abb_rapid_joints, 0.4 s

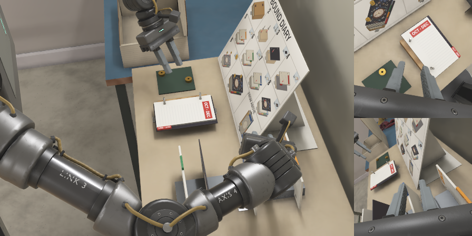R joints 54 39 -53 73 -57 19 -128, 627 -187 165, 22 83 -51, 89 -38 -24, 25. L joints 92 42 -121 111 -33 -11 -88, 517 193 127, 24 -40 -88, -86 -51 0, 32. Torso joints 834. Base. Camera 279 -1019 1100, 14 71 -69, 96 -27 -9
T_ROB_R: MoveAbsJ [53.7,38.8,-52.9,72.6,-57.2,18.8,-127.8], vmax, fine, tool0;
T_ROB_R: g_MoveTo 24.9;
T_ROB_L: MoveAbsJ [91.9,42.4,-121.1,111.3,-33.2,-11.5,-88.3], vmax, fine, tool0;
T_ROB_L: g_MoveTo 32.1;
Set_torso [834.3];
Set_base [0.0,0.0,0.0];

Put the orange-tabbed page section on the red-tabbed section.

T_ROB_R: MoveAbsJ [71.6,29.4,-75.0,42.0,-64.1,32.1,-153.6], vmax, fine, tool0;
Set_base [0.1,0.0,0.0];
